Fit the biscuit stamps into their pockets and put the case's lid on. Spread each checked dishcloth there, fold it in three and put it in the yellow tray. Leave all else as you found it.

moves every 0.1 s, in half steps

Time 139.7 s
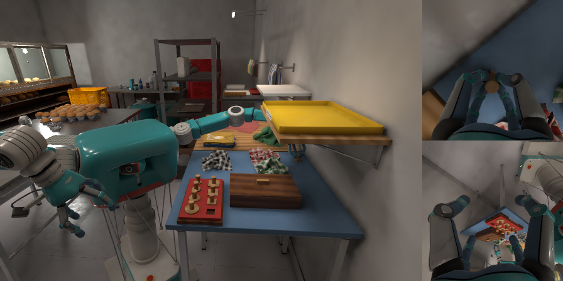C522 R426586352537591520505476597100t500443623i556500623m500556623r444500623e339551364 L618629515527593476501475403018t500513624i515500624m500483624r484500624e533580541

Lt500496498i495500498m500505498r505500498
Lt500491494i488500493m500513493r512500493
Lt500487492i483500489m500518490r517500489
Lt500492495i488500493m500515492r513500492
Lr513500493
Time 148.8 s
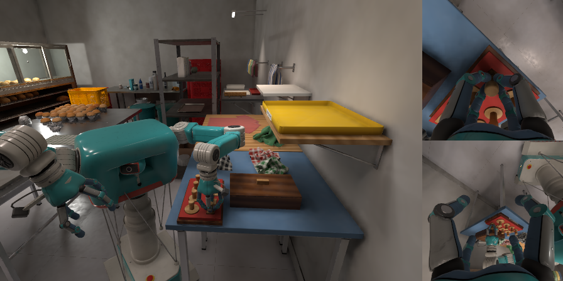C522 R426586352537591520505476597100t500443623i556500623m500556623r444500623e339551364 L498626404504600496488496401013t500511623i512500622m500485622r487500622e524584472

Li485495492m499520488r518495489
Li485495492m499520488r518495489
Li485495492m499520488r518495489
Lt500496498i492497496m499511495r510497495
Lt500501500i499500500m500501500r501500500
Lt500502500i501500500m500499500r499500500
Lt500503500i503500500m500498500r498500500
Lt500503500i504500500m500497500r497500500
Lt500507500i506500500m500494500r494500500
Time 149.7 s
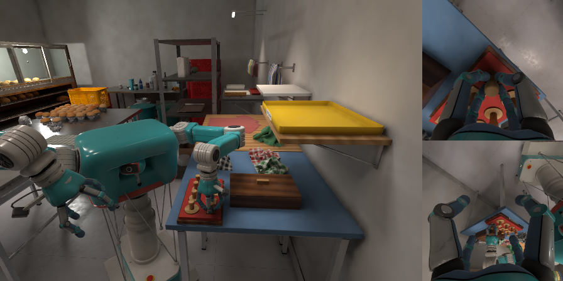C522 R426586352537591520505476597100t500443623i556500623m500556623r444500623e339551364 L498626404504600496488496401020t500515623i516500622m500482623r484500623e524584472

Lm500494500
Lt500505500
Li502500501m500496501
Lm500497501
hold
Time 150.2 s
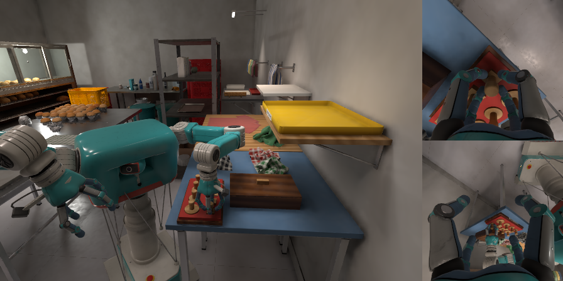C522 R426586352537591520505476597100t500443623i556500623m500556623r444500623e339551364 L498626404504600496488496401033t500521623i521500623m500476623r479500623e524584472

hold
L499478502
L500458503m500501500
L503444510498494499500m500502500
L506442519497488498500m500503500
